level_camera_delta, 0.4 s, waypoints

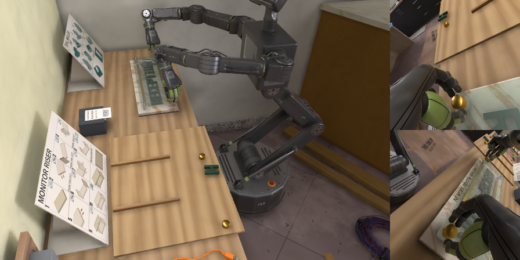R -216 917 1777, 0 100 -1, 36 -1 -93, 30, tips 15 24 124, 24 69 125, 6 69 125, -10 40 66, -21 39 59. L -109 919 1317, 0 100 0, -52 0 86, 30, tips 15 -24 124, 24 -70 126, 6 -69 126, -10 -40 66, -21 -39 59. Base. Camera 984, 1 65 76, 100 -1 0

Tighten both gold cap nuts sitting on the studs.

R500501500500510500490t500504500i500494500m500494500r500500500l500500500 L499499499500511500488t500494500i499506500m500506500r500500500l500500500
